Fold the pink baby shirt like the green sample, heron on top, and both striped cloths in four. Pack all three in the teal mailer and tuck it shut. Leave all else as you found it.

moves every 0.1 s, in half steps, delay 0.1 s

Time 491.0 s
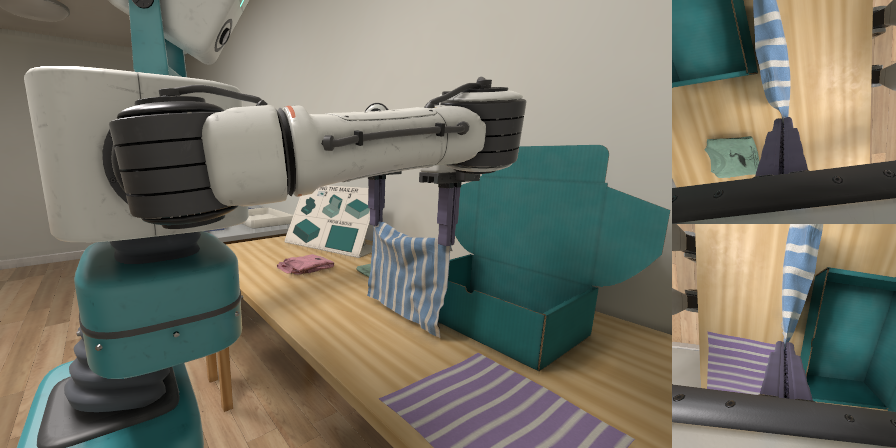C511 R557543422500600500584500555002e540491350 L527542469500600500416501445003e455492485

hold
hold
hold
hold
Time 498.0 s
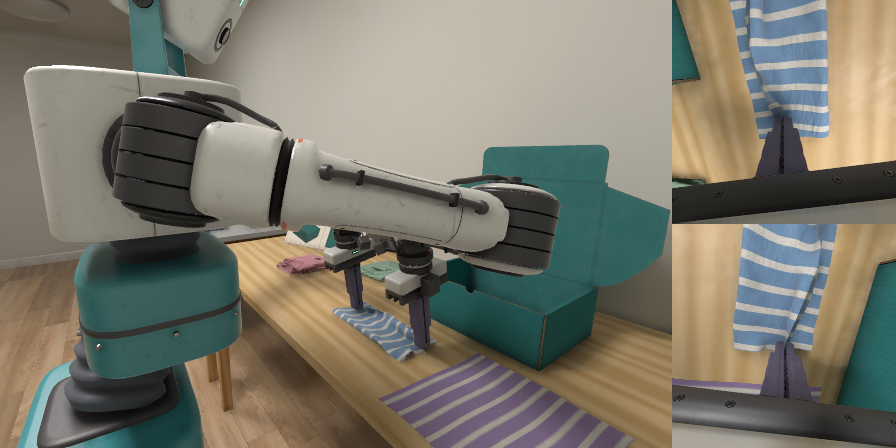C511 R546596414512599507583486554002e542516335 L515596461512599508417514446003e442517492

R500502500493500511500 L500500500493500511500
hold
L500500500
hold
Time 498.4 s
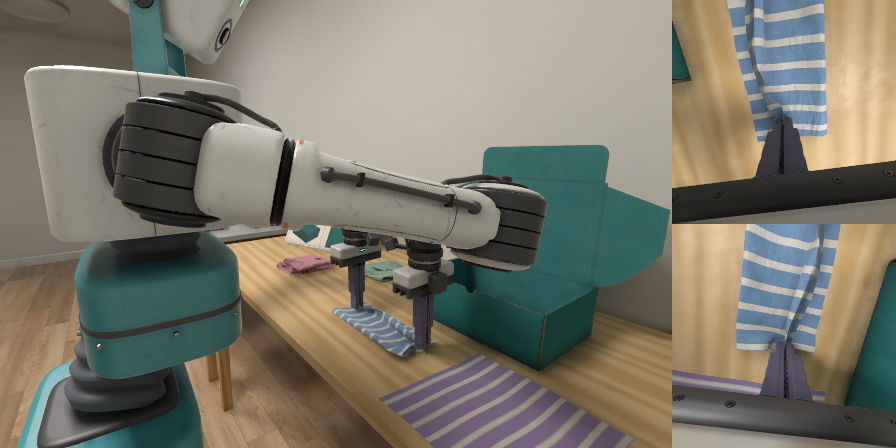C511 R546596414503600502584496555002e542516339 L515596461503600502417503445003e445517490

hold
hold
hold
R503502500497500503522 L501500502497502503522
R504502502495500507540 L504498502495502507540
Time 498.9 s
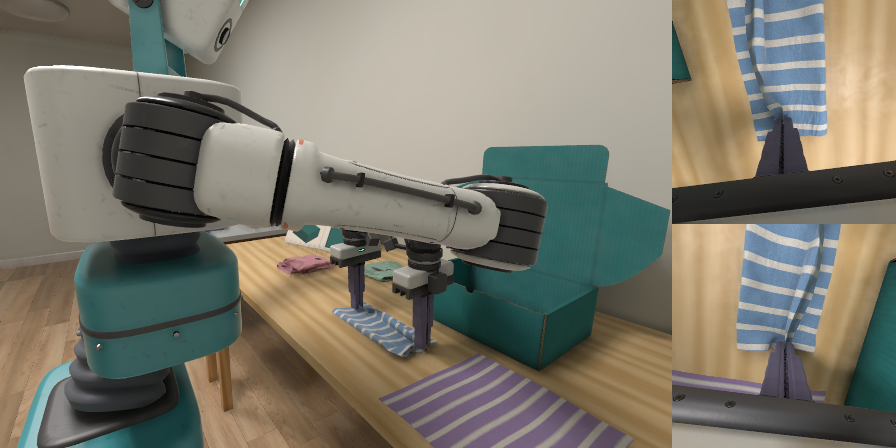C511 R546596414503600501584497555002e542516339 L515596461502600501416503446003e445517490

R504490505497502505540 L505490503497500505540
R505478503498500501540 L507476505500500503540
R504468505500500500525 L505468503500500500534
R501464504 L502466499
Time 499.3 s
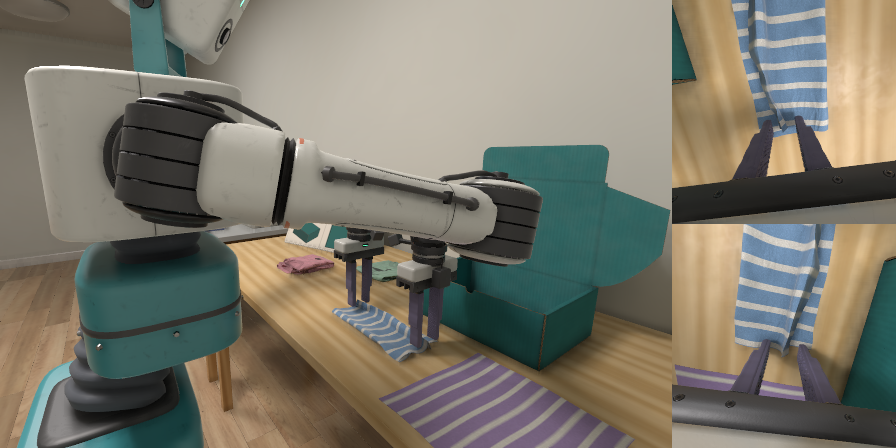C511 R547593415500600500584500555042e541515341 L516593462500600500416500446044e447516490

R497464503 L500466497
R496466501 L499466496
R492468499 L498466494
R490470500 L496468493
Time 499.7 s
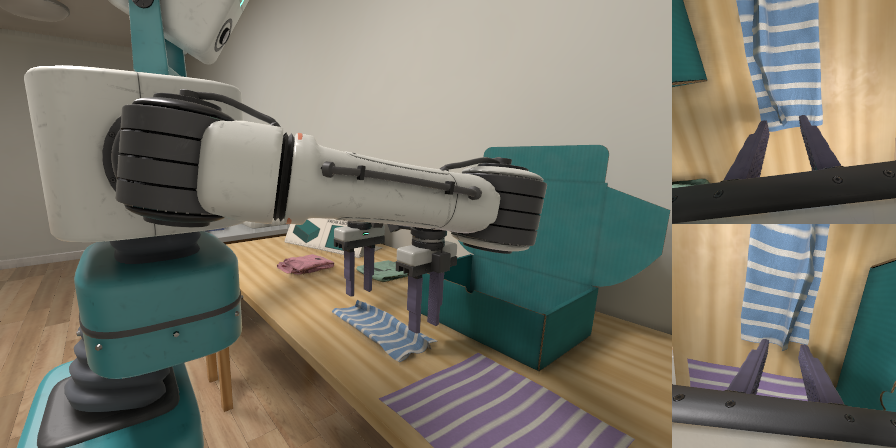C511 R546584415500600500584500554046e542511340 L516584461500600500416500446047e447511491

R493476501 L496478495
R494486499 L497486497
hold
hold
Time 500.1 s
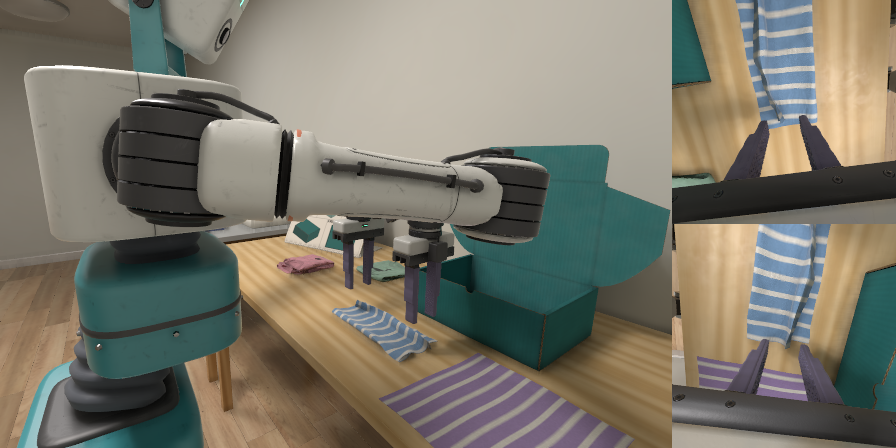C511 R544581415500600500584500554046e543509340 L515581460500600500416500446047e447510491

R500500500
hold
L500502500
R501508502 L503510500
R504518505500500500496 L505520503502500499495
R504532505 L507530505
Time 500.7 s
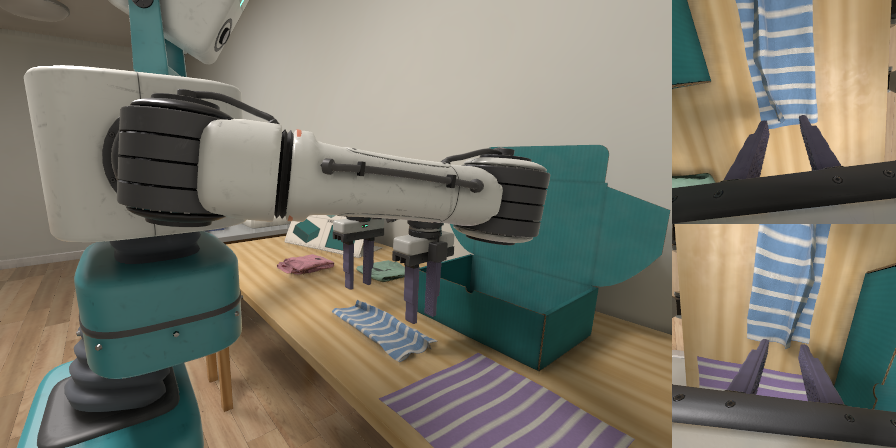C511 R545582415500600500584500554046e542510341 L515582460500600500416500446047e447511491

R504538505 L508538504
R504542505 L507542505
R504540505500500500492 L505540503500500500493
R501534502 L504534502
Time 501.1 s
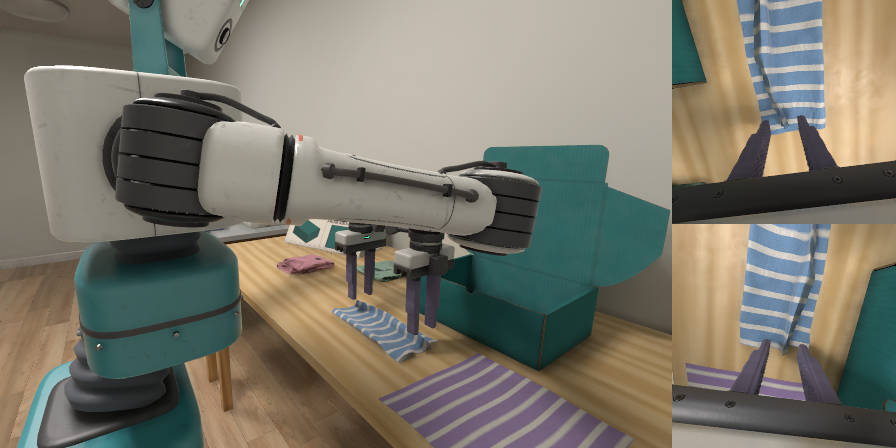C511 R546591416500600499584500554034e541514343 L517591461500600500416500446035e448515489

R500524500 L503524500
R502512499 L501512502
R500504500
R500500500
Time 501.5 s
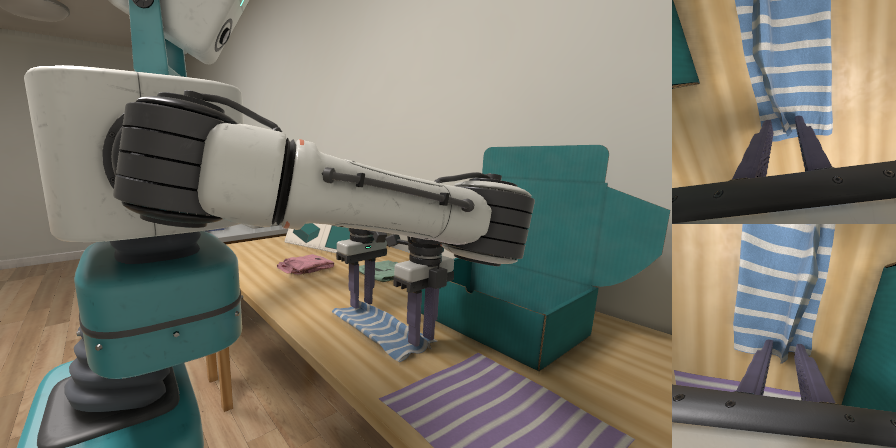C511 R546595417500600499584500554034e541516343 L518595462500600500416500446035e448516488

hold
R500500500500500500466 L500500500500500500466
hold
hold
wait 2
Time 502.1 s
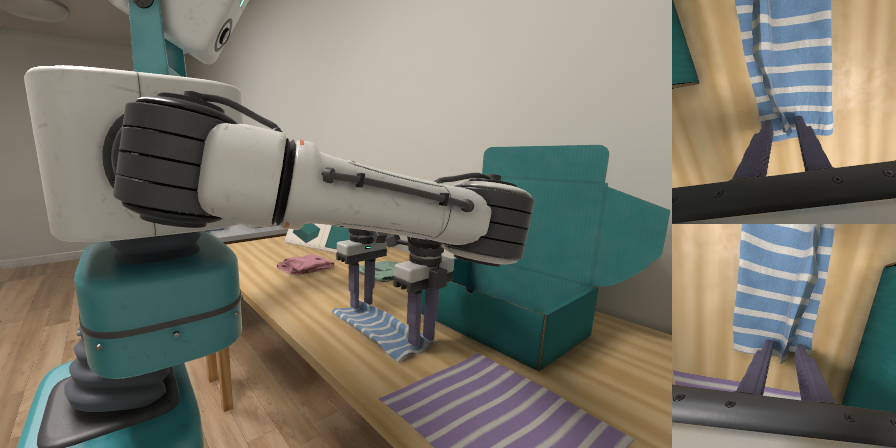C511 R546595417500600499584500554015e541516343 L518595462500600500416500446018e448516488

hold
hold
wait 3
R503494500503500495500 L500494500503500497500
R504488502508498491500 L501488502506500492500
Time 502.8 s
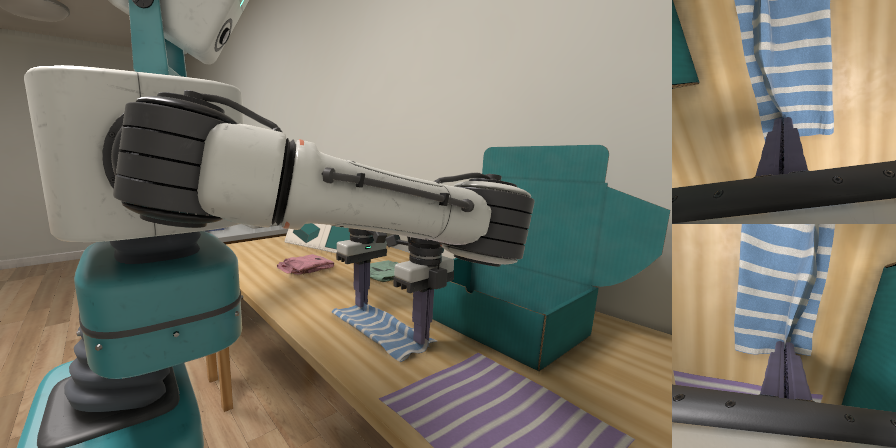C511 R546595417500600500584500554002e541516342 L518595462500600500416500446002e448516489

R507482502513498484500 L502482506512500483500
R510478502515500477500 L506478508515500477500
R509480505517500476500 L506480508517498476500e480482516
R509484505517500476500 L508484506517500476500e480488514
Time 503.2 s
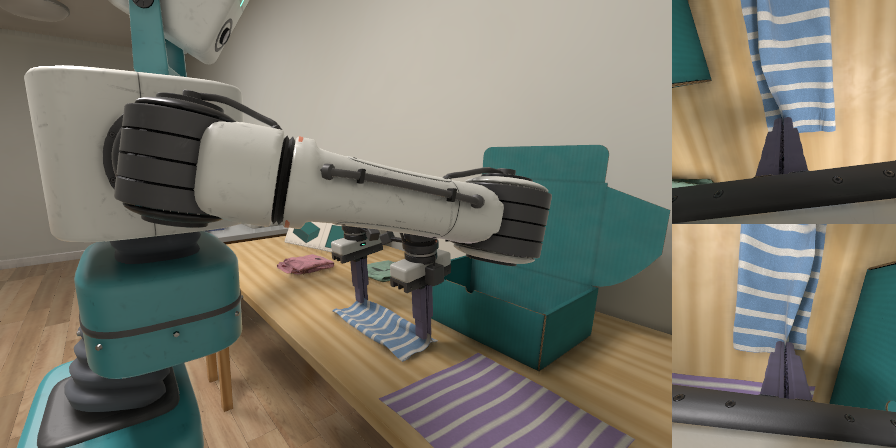C511 R547591417515598510582483554002e543514336 L519591463514599510417517446002e443513492

R511488507517500476500 L508488506517500476500
R508490506517500476500 L508490506515500477500
R507494505513500481500 L507494505512500483500
R505496503508500488500 L505496503508500488500
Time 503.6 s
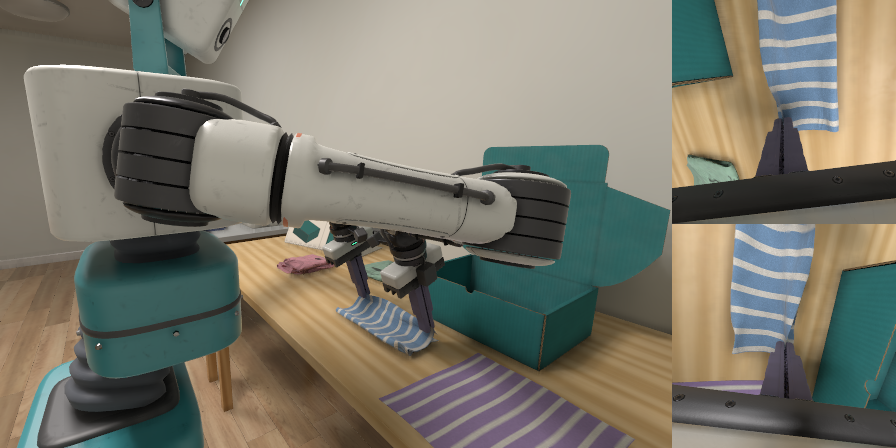C511 R549588418532592521577462551002e543514331 L520588464531593521422538450002e440513494

L501498502505500493500
L500500500
hold
hold
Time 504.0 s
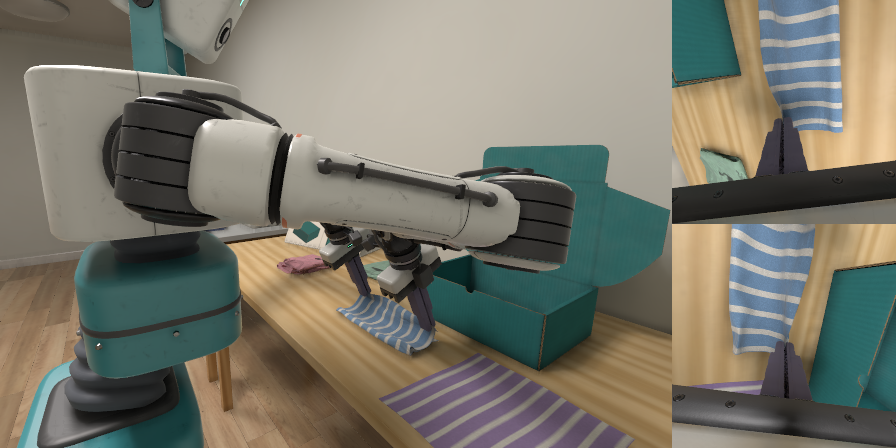C511 R550588419535591523576458550002e543514331 L521588464535591524424542451002e439514495

hold
R497492500498500501500 L497494497497500503500
R495484497497502505500 L493486495494500505500
R488476492493502511500 L488476492492500509500
R481472487489500514500 L483470488489502514500
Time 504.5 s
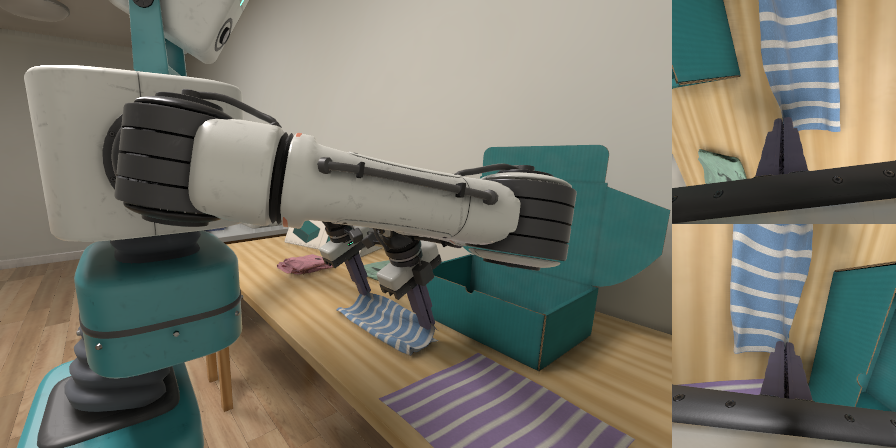C511 R549586418533592522577461550002e544512331 L520586464532592521423539449002e439512495

R476474483487500516500 L476472483488502517500
R472478482488500517500 L471480480490500519500
R468488480490500516500 L468490480490500516500
R468500477490500513500 L468498480490500513500
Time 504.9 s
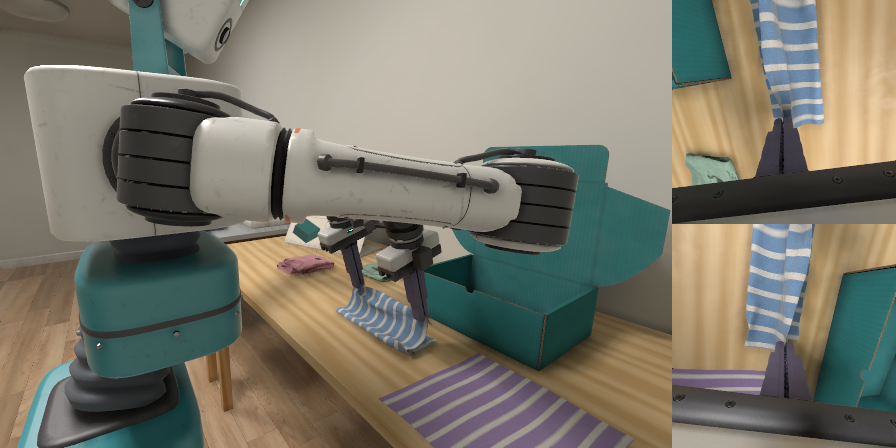C511 R543580415521597514581475553002e544509332 L514580460521597513419524447002e439509495

R476506483492500509500e500498503 L476506483493500511500
R484510490e502494499 L486510489
R492508496500500503500e500500500 L493508495
hold
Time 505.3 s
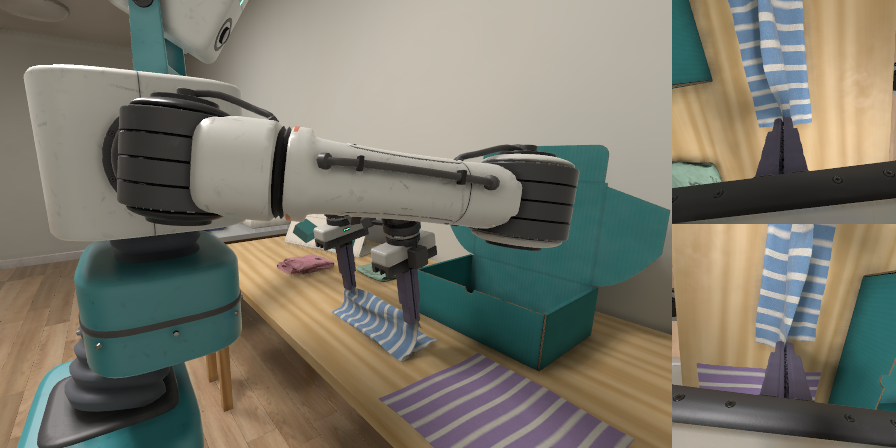C511 R538582411515598509582482554002e544509332 L509582457515598509417517447002e439510495

hold
hold
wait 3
R507506502500500497500 L505506503502498499500
R512514505503500495500 L511514507503498495500
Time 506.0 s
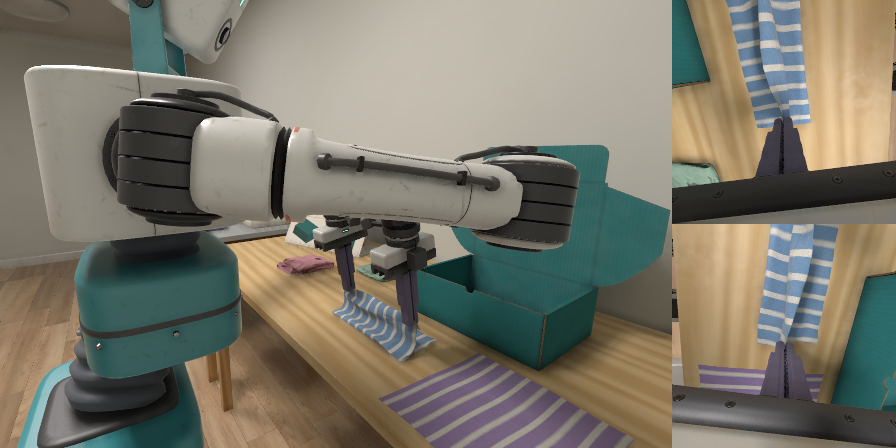C511 R539582412515598510583482554002e544509332 L509582457515598510417518447002e439510495

R513520510505500491500 L512520508505500491500
R513522510508500488500 L513522510508500488500
R512522508508500488500 L512522508508500488500
R511518507507500489500 L509518505507500489500
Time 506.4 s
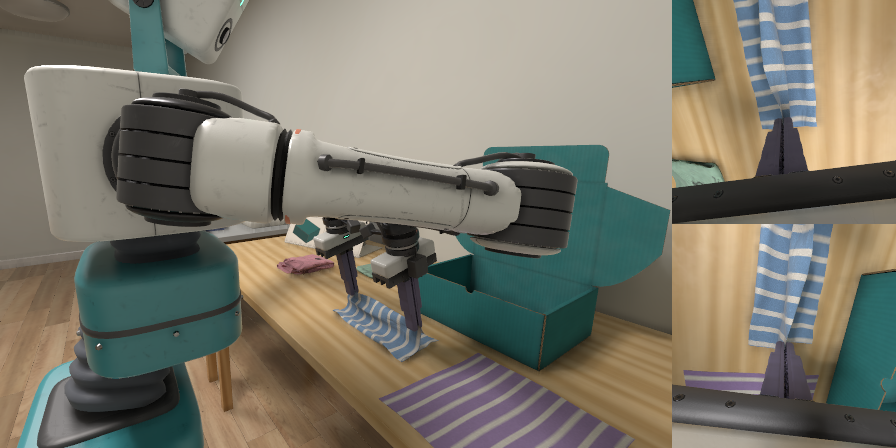C511 R541586413522597514581474553002e544512331 L512586459522597514419526447002e439512495

R505510503505500493500 L505510503505500493500
hold
R502500499
L500500500
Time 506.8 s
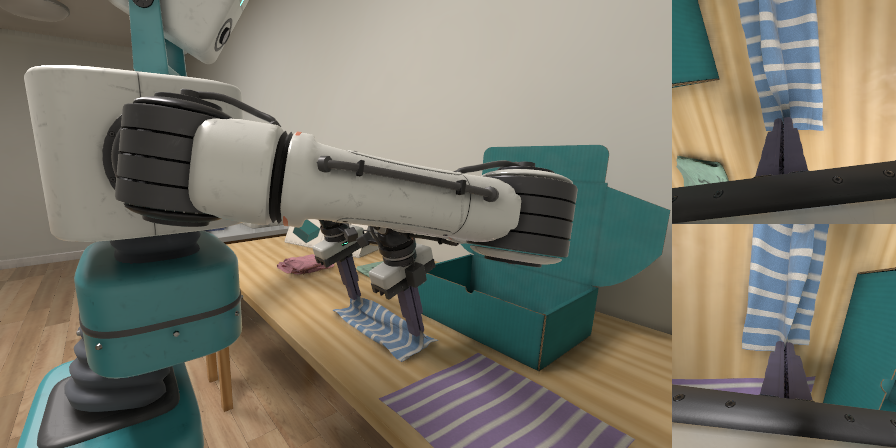C511 R542588414526595517580469552002e543512331 L513588459526595517420531448002e438513495

hold
hold
R504498505500500500518 L507500505500500500518
R510498510500500500540 L512498508500500500540
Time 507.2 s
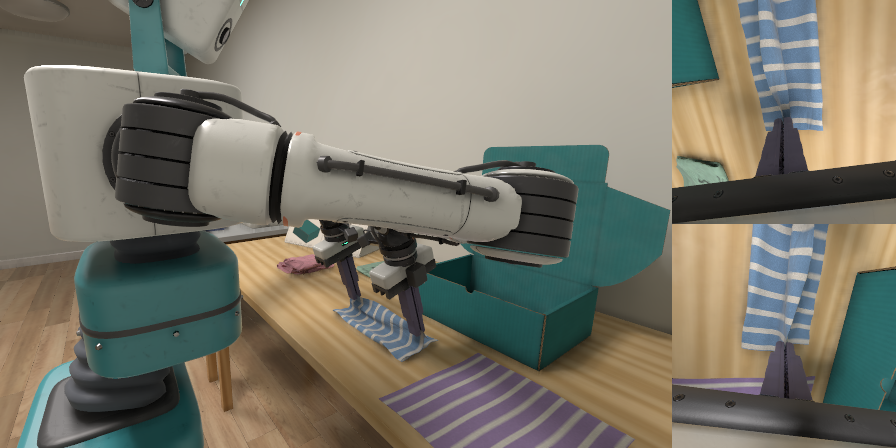C511 R543588414526595516580469552002e543512331 L514588460526595517420531448002e439513495

R514494511500500503540 L514492511497500503540
R513488510497500505540 L513486510495500507540
R505482503490500513533 L507482505491500515540
R497476500485500523500 L499478498485500523537
